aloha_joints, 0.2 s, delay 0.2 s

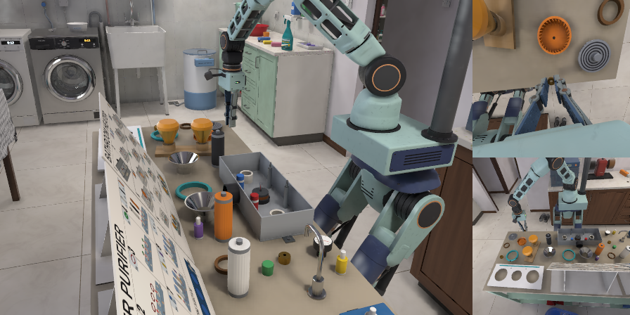R joints 23 44 -42 101 38 49 -91, 329 -410 885, 1 -1 -100, 15 -99 1, 16. Torso joints 353. Base. Camera 754 910 1361, -29 -86 -41, -95 31 2
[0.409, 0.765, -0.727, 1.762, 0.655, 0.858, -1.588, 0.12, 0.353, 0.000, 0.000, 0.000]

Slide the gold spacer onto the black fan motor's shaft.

[0.167, 0.573, -0.847, 1.907, 0.544, 0.899, -1.433, 0.07, 0.352, 0.000, 0.000, 0.000]
